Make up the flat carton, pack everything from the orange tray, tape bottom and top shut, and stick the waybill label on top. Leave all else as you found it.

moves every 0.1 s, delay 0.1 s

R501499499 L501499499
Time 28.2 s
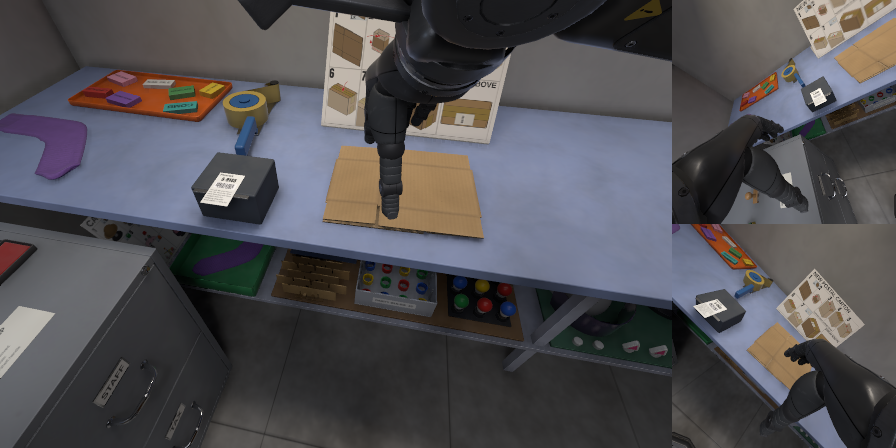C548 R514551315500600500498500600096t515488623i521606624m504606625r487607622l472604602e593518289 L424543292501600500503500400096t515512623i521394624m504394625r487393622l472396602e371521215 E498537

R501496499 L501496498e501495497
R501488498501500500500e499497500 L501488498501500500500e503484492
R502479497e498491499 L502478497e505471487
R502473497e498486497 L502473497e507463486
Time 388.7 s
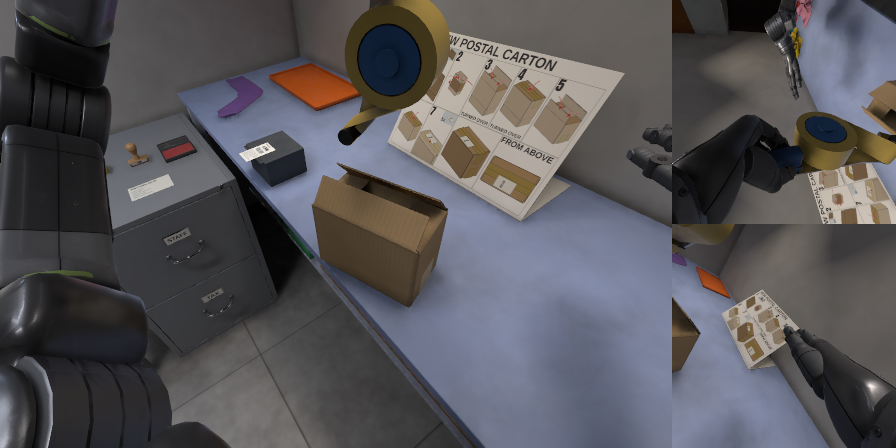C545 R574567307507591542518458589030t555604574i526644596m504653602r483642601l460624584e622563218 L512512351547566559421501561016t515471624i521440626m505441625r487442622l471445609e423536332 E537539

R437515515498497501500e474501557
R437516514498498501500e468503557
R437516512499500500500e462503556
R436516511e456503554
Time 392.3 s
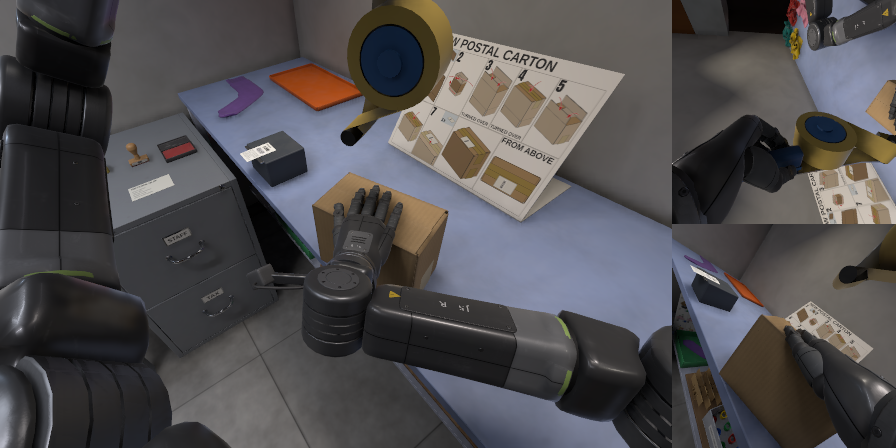C545 R505605338512588545524453585030t555604574i527644596m505654601r482645596l460623585e569575268 L513512351547566559421501561016t515471624i521440626m505440625r487442622l472445609e424536332 E537539

R501512497t502496505r500497505e495528492
Re492538489
Rm500494506r500496505l500497503e490539487
Rt501497505r500497504e487538486
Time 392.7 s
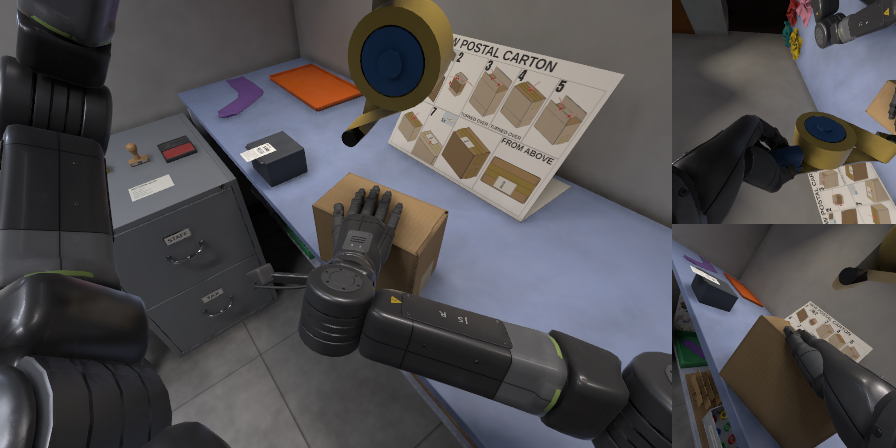C545 R505605338511589545524454585030t555604574i527644597m504654602r482645597l460623585e566587265 L513512351547566559421501561016t515471624i521440626m505441625r487442622l472446609e424536332 E537539

Rm500494505e485537485
Rt502496505e484533485
Rt502496505i501494506r500498502l500497503
Rm501495505
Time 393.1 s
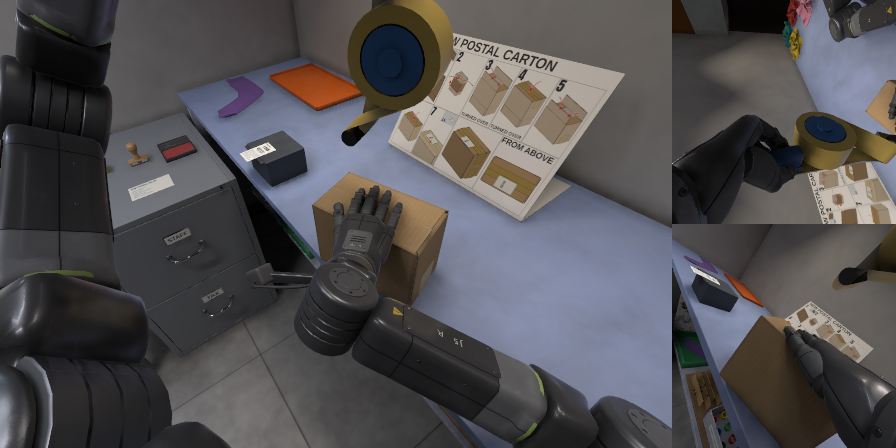C545 R505605338511589545524454585029t555604575i526644597m504653601r482646597l460622585e561598260 L513512351547566559421501561016t515471624i521440626m505440625r487442622l472446609e424536332 E537539

Rt503496504i501493506m501496505
Rr501496504
Rm501495506
Ri500492508m501494507
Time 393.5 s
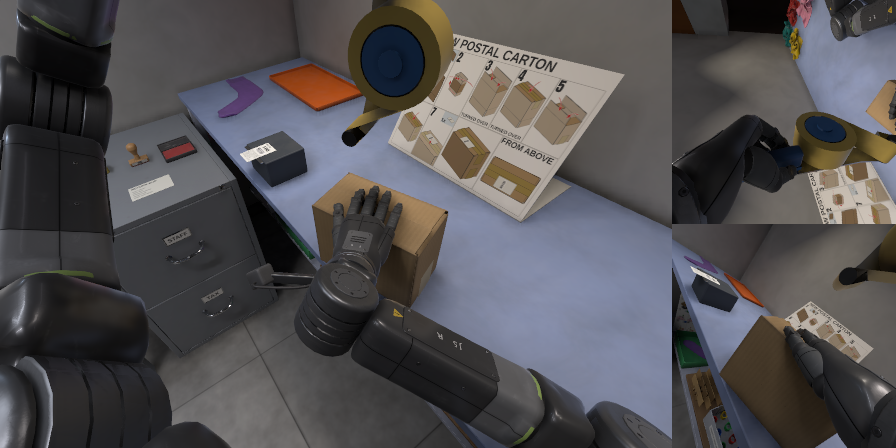C545 R505605338511589545524454585029t555604574i527643597m504654601r482645597l460622585e561598260 L513512351547566559421501561016t515471624i521440626m505440625r487442622l472446609e424536332 E537539

L502499498
L516504486503501504500
Rr500496505 L533510472505502509500
R502513497t502497504 L545514462507503512500
L546515461507503512500e538480506
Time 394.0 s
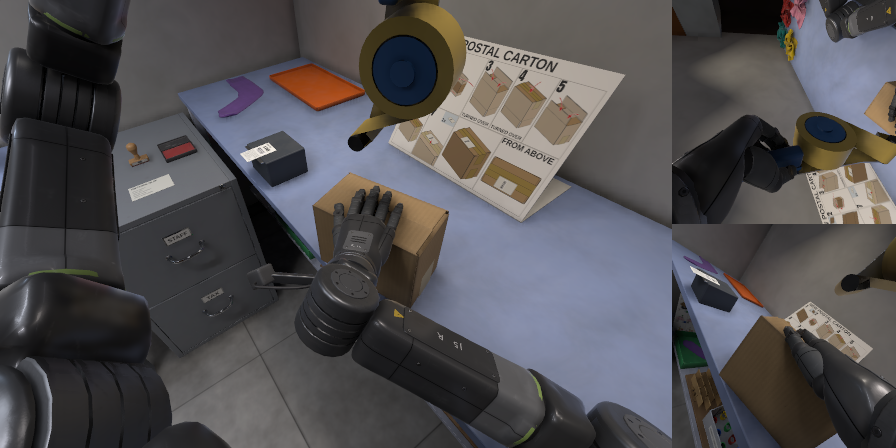C545 R505605338511588545524453585029t555604575i527643597m504654602r482645597l460622585e562598260 L521515344542566562422492562016t515471624i521440626m505441625r487442622l472446609e432532334 E537539

Rt503496504i500492508 L544515462508503512500e540478503
Rr501497504 L544516462508503512500e544478501
L543516463507503512500e547478498
Rt502497504i500493508r500497503 L542517464507503512500e549479495
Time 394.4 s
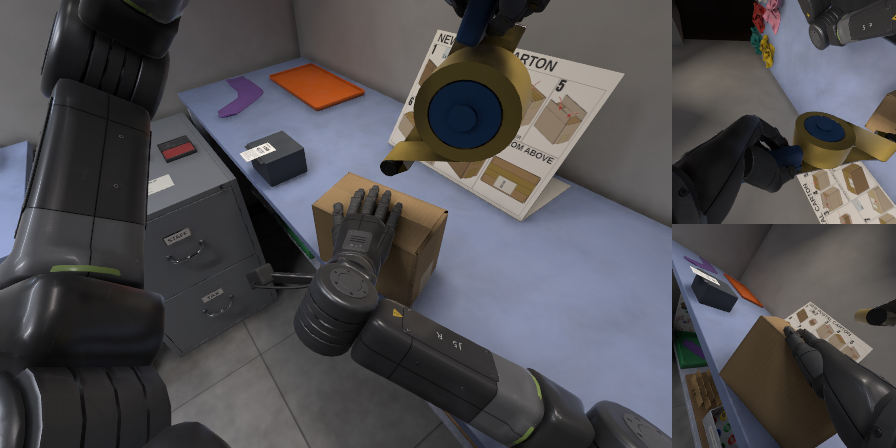C545 R505605338511588545524453585029t555604575i527643597m504653602r482645597l460622586e561598260 L539522329533566567428472563016t516471624i521439626m505441625r487442622l472446609e450522335 E537539

Rt504496503r500496504l500498503 L541520465508503513500e550479491
Rt502497503i500494507r500496504 L539523466509502513500
Rt503497503r500497503 L536526469509502513500
Rt505497502r500497502 L534529471509502514500t502469488i499521492r500502500
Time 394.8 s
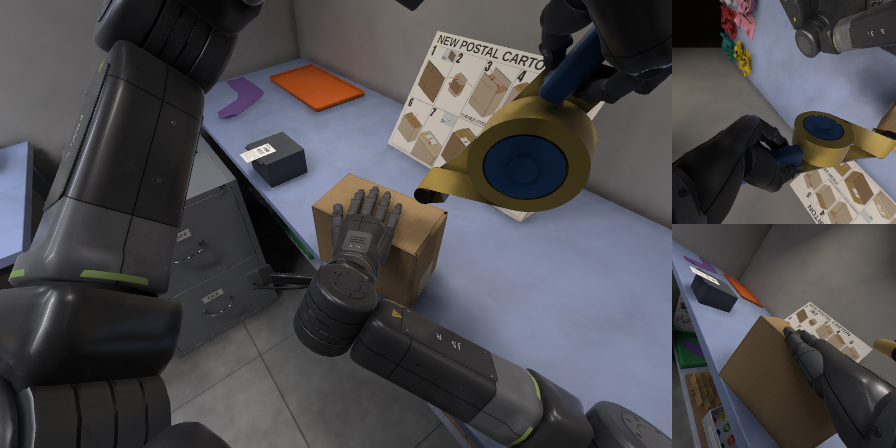C545 R505605338512588545524453585030t555603575i527643598m505653602r483645598l460622586e561598260 L554532316524563574437452561016t516470624i521439626m505441625r487443622l472446609e471516330 E537539

Rt504497502i500495506m500495505r500497502l500497503 L531534474509501515500t501470488r501504498
Rt502497502i500495505r500497502l500499501 L528538476510501515500
Rt502498502i500493507r500497501l500498503 L524543479511500515500e546500478
Rt501498502i499491509l500499501 L521548482512500516500t499470488i501522491r500501500l500499500e545503476
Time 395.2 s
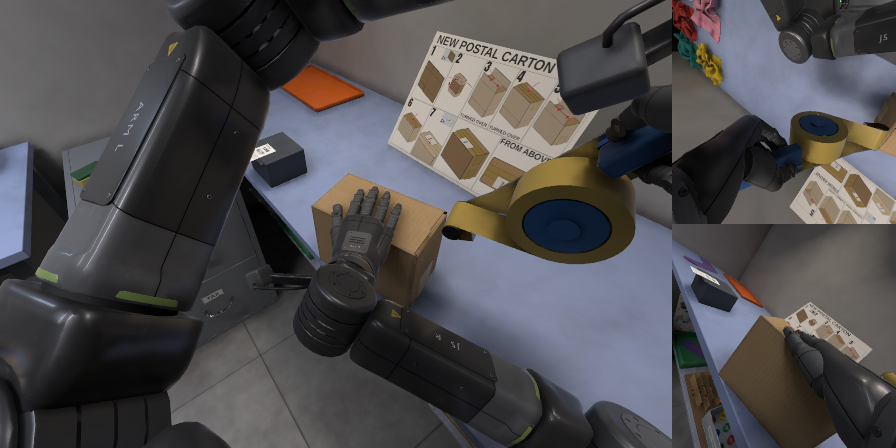C545 R505605338512588545524453585030t555603575i527643598m504653602r483645598l460622586e560598260 L566546306512556582450432554015t518470624i519438626m505441625r488445621l472447609e491514322 E537539

Rt502498502i500495505r500499500 L517551486513500516500e544508476
Rt500499502r500498500 L514554488513499516500e544515476
Ri500495504r500500499l500499500 L512553490512499516500t497470488e543524478
Rt499500502i500495504l500499500 L510552491511499515500e541533480
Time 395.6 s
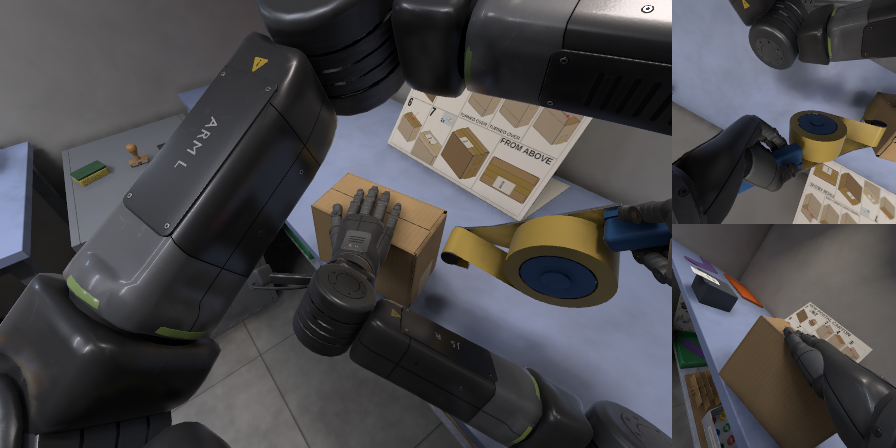C545 R504605338512588545524453585030t555603575i527643598m504653602r483644596l460622587e560598261 L573570301499540592469413538015t518470624i519438626m505441625r488445621l472446609e508520313 E537539

Ri500495503r500499502l500500499e501503498 L508545493510500513500e534540485
Rt497500501r500500501l500500499 L505540495509500511500e528544489
Rt498499501r500502499l500499499 L501534498507500509500e520541493
Ri500495504r500501500l500499499 L498528500505500507500t495470488i501523491l500501500
